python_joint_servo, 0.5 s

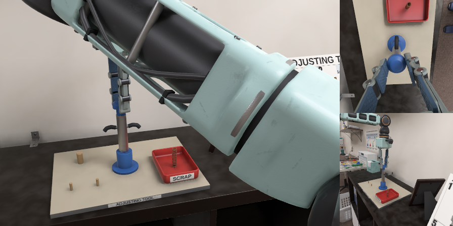R joints -42 65 -74 63 -119 -88 59, 640 126 197, 0 0 -100, -97 -25 0, 36. Torso joints 321. Camera -97 190 466, 90 -22 -38, -25 -97 -1
arm.servo_j([-0.742, 1.133, -1.298, 1.105, -2.078, -1.542, 1.025])
arm.gripper.move(0.036)
torso.move(0.321)

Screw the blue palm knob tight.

arm.servo_j([-0.761, 1.184, -1.403, 1.116, -1.980, -1.590, 2.097])
arm.gripper.move(0.030)
